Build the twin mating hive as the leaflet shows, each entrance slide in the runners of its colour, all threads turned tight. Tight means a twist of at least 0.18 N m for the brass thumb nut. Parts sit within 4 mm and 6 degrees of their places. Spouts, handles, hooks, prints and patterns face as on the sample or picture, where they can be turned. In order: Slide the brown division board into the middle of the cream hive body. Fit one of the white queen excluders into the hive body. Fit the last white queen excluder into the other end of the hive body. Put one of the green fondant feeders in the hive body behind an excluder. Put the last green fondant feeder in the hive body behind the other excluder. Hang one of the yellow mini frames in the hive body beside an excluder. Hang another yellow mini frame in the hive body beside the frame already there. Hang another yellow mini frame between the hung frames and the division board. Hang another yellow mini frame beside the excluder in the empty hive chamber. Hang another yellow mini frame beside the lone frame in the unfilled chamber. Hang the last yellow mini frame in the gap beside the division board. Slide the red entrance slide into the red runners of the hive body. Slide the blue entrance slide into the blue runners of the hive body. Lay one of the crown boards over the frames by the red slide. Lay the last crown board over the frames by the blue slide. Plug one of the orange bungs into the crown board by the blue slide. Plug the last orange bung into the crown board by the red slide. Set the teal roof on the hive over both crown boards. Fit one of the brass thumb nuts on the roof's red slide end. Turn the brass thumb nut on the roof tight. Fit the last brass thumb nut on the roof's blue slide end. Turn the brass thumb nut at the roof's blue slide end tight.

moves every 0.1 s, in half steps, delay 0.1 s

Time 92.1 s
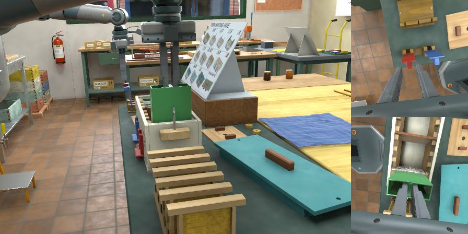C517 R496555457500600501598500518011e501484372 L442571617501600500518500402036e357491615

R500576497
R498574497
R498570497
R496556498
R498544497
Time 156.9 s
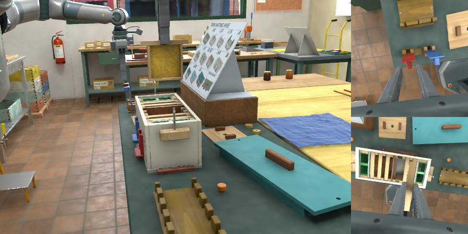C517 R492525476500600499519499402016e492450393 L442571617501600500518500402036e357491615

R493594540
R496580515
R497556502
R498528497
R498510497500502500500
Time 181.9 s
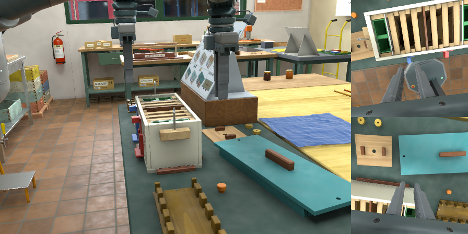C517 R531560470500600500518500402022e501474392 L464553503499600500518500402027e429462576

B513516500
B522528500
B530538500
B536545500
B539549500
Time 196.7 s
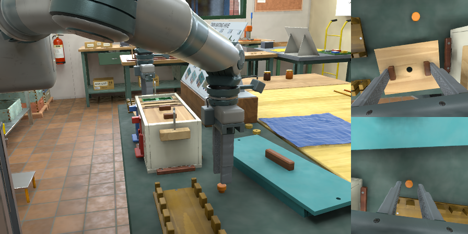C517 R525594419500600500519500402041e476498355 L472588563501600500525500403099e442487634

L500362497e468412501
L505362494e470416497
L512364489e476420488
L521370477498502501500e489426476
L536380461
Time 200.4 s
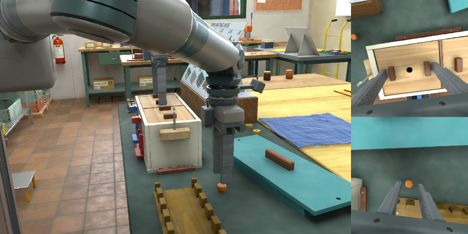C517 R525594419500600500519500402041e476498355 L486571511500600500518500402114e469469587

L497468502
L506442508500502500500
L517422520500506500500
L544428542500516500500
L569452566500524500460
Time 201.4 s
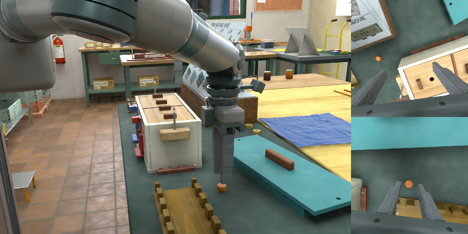C517 R525595419500600500519500402041e476498355 L504558529499600500496500400114e463468601

L501524629500534497460
L488548618502530499467
L485574601502524499500
L488602574500518500500
L490618550500512500500e498570524
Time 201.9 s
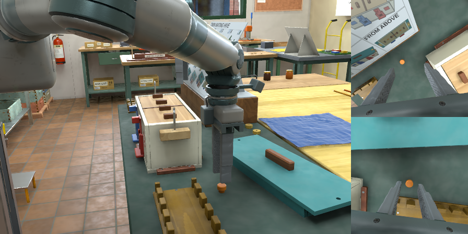C517 R525594419500600500519500402041e476498355 L506568557500600500471500404074e453479621

L493622530500508500500
L495612516
L496588508
L496560505
L498530501
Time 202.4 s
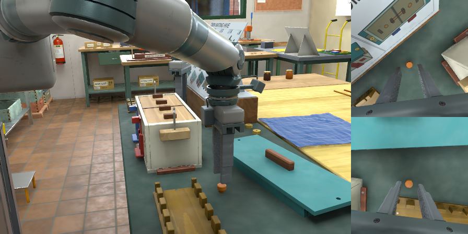C517 R525594419500600500519500402041e476498354 L505591562499600500467500406041e454491623

hold
hold
hold
L497504502
L497512502
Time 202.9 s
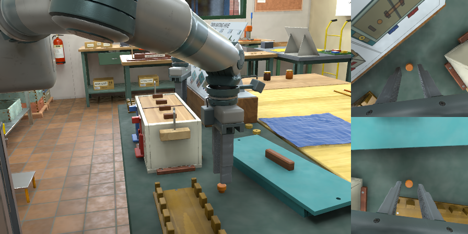C517 R525594419500600500519500402041e476498355 L505595562500600500467500406041e454493623

L497526502
L497534502502500499500
L496532501
L497524500
hold
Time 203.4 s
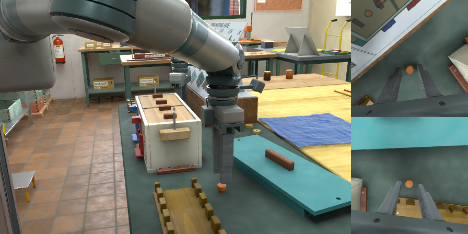C517 R525594419500600500519500402041e476498355 L505601563500600501467501406041e455497622

hold
hold
L497500502500500500460
hold
hold
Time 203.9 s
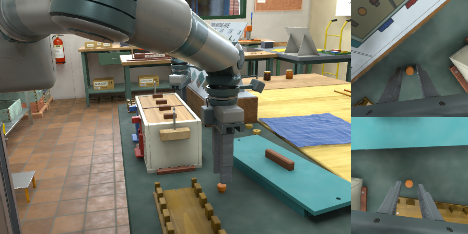C517 R525594419500600500519500402041e476498355 L505602563500600501467501406020e455498622

hold
L497496500
L497488500
L497472500
L498444501e495466504
L497418500e492448503
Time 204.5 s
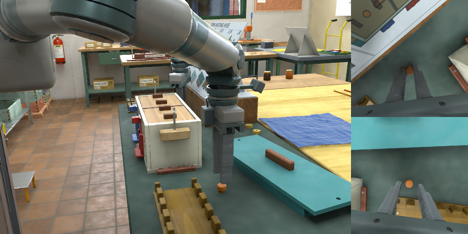C517 R525594419500600500519500402041e476498355 L505599562500600501467501406019e455497622

L498394497e490434503
L492384489498502501500e490428497
L486380471498504501500e496430488
L479386451501508502500
L472404429501510502500
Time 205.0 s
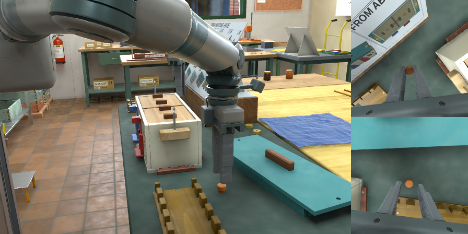C517 R525594419500600500519500402041e476498355 L504577560501600500465500406019e453483623

L466418411500512500500
L461436400498514501500
L457448392498516501500
L455460389498516501500
L455468386500516500500
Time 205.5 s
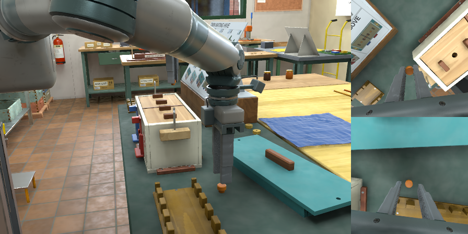C517 R525594419500600500519500402041e476498355 L496560537500600500455500411019e458471610

L456476383500516500500e541478415
L457488385498516501500e541484410
L461514400498514501500
L467538422497512500500
L478548454
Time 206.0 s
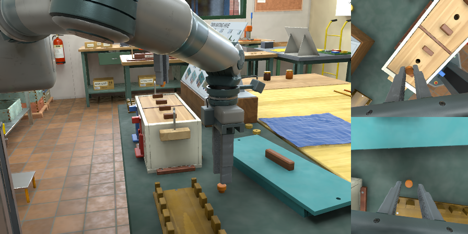C517 R525594419500600500519500402041e476498355 L487560514500600501445500416019e467468592

L489540478
L494524495
L497510500500500500500
hold
hold
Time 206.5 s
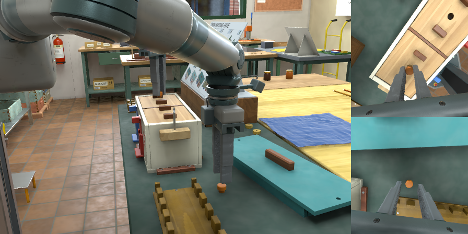C517 R525594419500600500519500402041e476498355 L486566511500600500444500417019e469472590

hold
L497506502
L497514502
L496522501
L497524500
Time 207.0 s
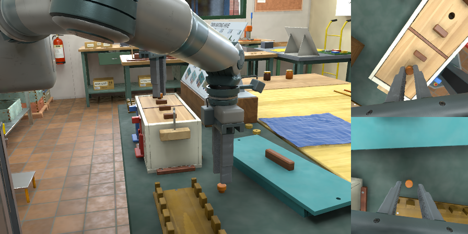C517 R525594419500600500519500402041e476498355 L486568511500600500444500417019e469473590

L498526501
L497526502
L497528502
L497528502
L497530502
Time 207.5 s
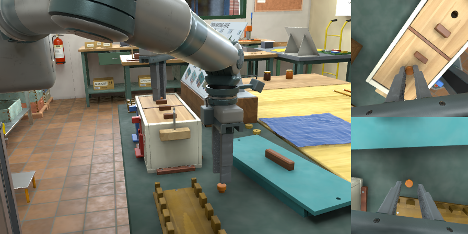C517 R524594419500600500519500402041e476498355 L486571511500600500444500417020e470475589

L497524502
L497512502
L497498502
L497496502
hold
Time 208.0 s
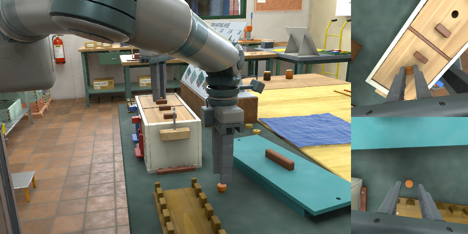C517 R525595419500600500519500402041e476498355 L486571511500600500444500417019e470475589

hold
hold
hold
hold
hold
R497506502 L498498501499500498514
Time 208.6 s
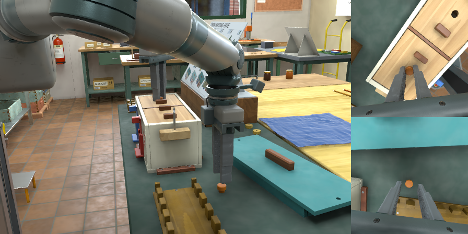C517 R525594419500600500519500402041e476498355 L486571511500600500444500417019e470475590

R497512502
R496526501
R497534500498502501500 L497498502500500500500
R497534500
R498526501
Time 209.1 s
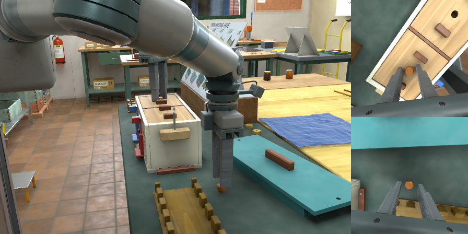C517 R524598419500600500518500402041e477499355 L486571511500600500444500417033e470475590

hold
R496504501
hold
R496498501502500499460
R498498501
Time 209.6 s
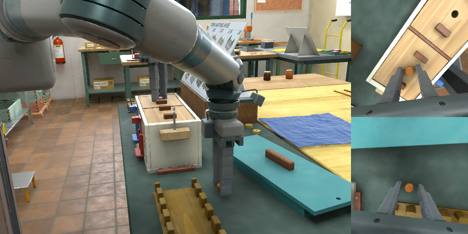C517 R524602419500600500518500402041e478500356 L486570511500600500444500417033e470475590

hold
hold
R498496501 L497496500
R497486502 L497486500
R497470502 L498470501
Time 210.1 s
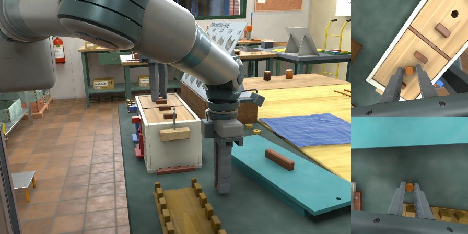C517 R525602419500600500518500402019e478500356 L486570511500600500444500417033e470475590

R496442501 L496440505
R497416500 L496416515e478448517
R498392504 L499412546
R497380512 L502426580
R494378529 L506456612
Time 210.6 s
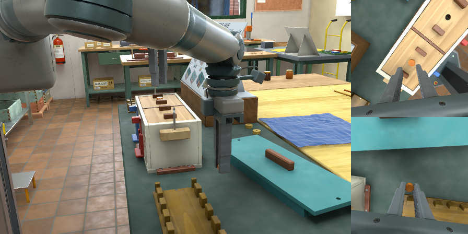C517 R524587419500600501518501402019e475498354 L486557515501600500444500417033e466467593

R494384549 L508480628
R493402575498498501500e547456540 L510500634
R490422594e560446555 L509510633
R485444611e573448568 L506516632e438522591
R477460617e573454575 L506516632e436522585
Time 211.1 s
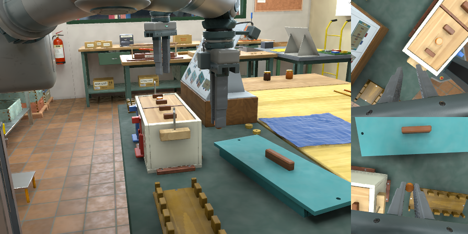C517 R524565433500600500518500402019e480490358 L489554542500600499444500417033e454467615

R463468617 L506514632
R446472612 L508516631
R427470604 L506516632
R412472593e545464564 L508516631
R401480581e539464563 L507514624
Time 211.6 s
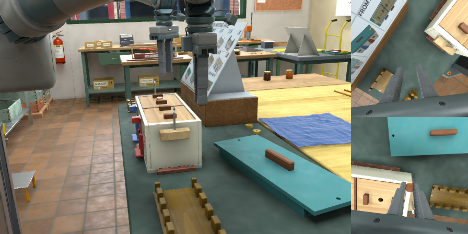C517 R512558458500600500518500402019e495480376 L491558573500600499444499417033e436474636

R396492572501498502500e538468564 L506512612
R408518558 L503510588
R426540545 L502506560
R455550526 L500502530
R477544512
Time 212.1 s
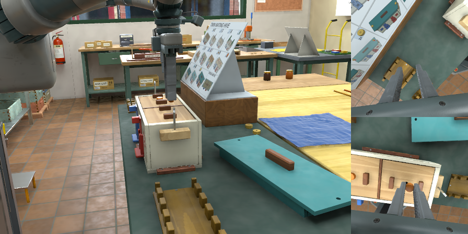C517 R494562471500600500519500402019e503477388 L492560591500600499444499417033e426478644

R492526503
L499496498
hold
hold
hold
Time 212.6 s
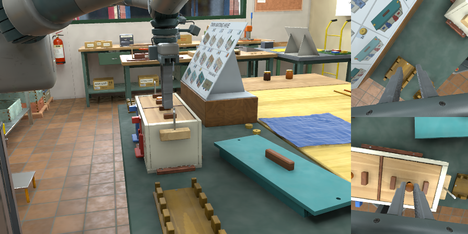C517 R493566471500600500519500402019e504479389 L493560591500600500444500417033e426478644

R497506500
R496514498
R494522499
R494526499
R497528500502500499500
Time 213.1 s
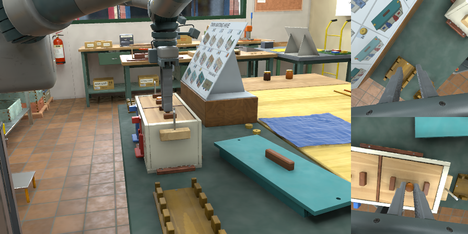C517 R493568471500600500519500402019e504480389 L493560591500600500444500417033e426478644

R497528500
R499530498e505514504
R499532498
R499528498
R499526498
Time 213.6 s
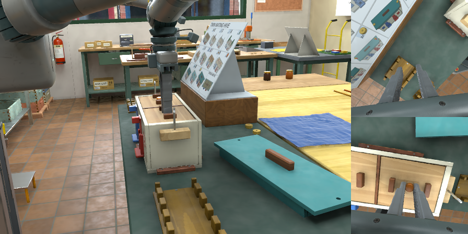C517 R493571471501600500519500402020e505482390 L492560592500600500444500417033e427478644

R499514498
R499500498
R499498498
R499496498
hold
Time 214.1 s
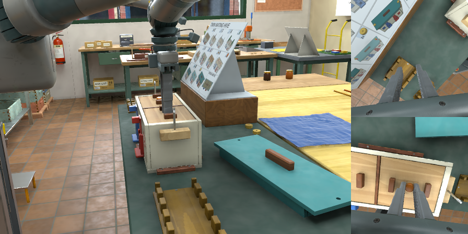C517 R493571471500600500519500402019e505482390 L493560592500600500444500417033e427478644

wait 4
R499500498
hold
hold
hold
R499500498500500500514
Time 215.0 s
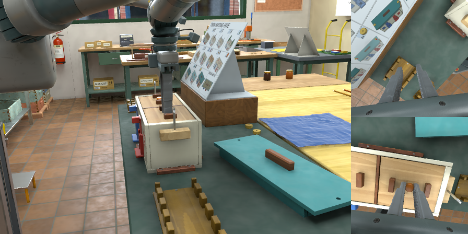C517 R493571471500600501519501402019e505482389 L493560591500600500444500417033e426478644

hold
hold
R497498500
R497492500
R497480500
R509464496500492500500
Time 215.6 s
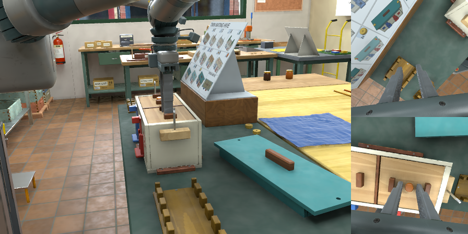C517 R493570471500600501519501402033e504481389 L493560591500600500444500417033e426478644

R528448487500480500500
R557452473500460500500
R583472458500438500500e471502454
R604498448500424500510e474516455
R613514444500416500500e480524463
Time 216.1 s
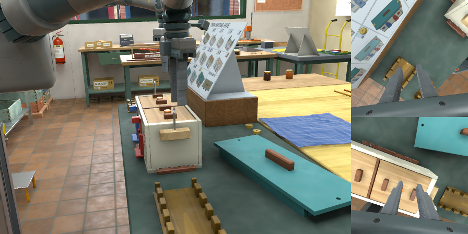C517 R506563465499600501549501413039e499480381 L493560591500600500444500417033e426478644

R617520443499416498500e486526471
R617520443499414498500e492522483
R616520444500414497500
R616520444500414497500
R616520444500414497500
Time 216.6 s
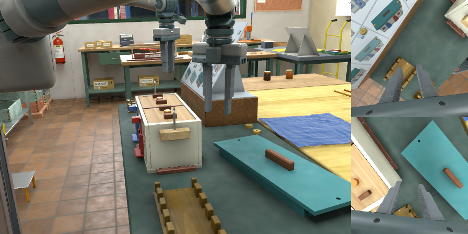C517 R532567453498600501591502459043e497485376 L493560591500600500444500417033e426478644

R618520445500414497500
R615524447500416497500
R614534448499418496500e522518526
R600548453499426496500
R579566462499440496500
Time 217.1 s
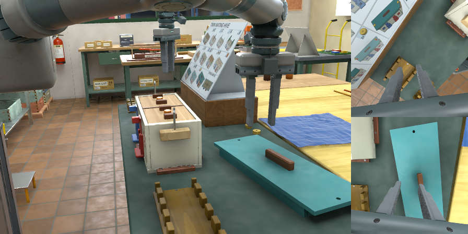C517 R554573442499600501599501514043e499489378 L493560591500600500444500417033e426478644

R552568476500460497500
R526560488499478498500
R510538497
R501518502
hold
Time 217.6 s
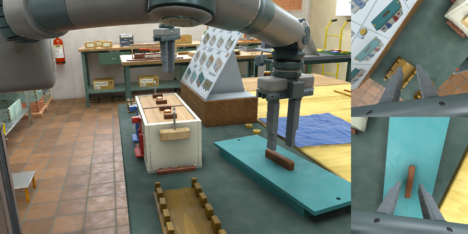C517 R563585437499600500593501537043e502495382 L493560591500600500444500417033e426478644

hold
hold
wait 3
R496496501
hold
R496496501
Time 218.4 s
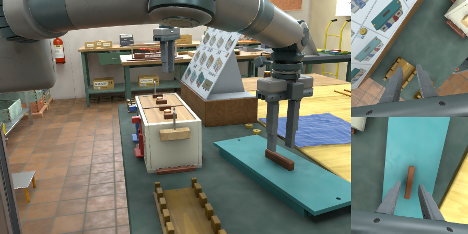C517 R563585438499600500593501537043e502495382 L493560591500600500444500417033e426478644

hold
hold
R498508501
R498518501500500497500
R498534501
R498544501
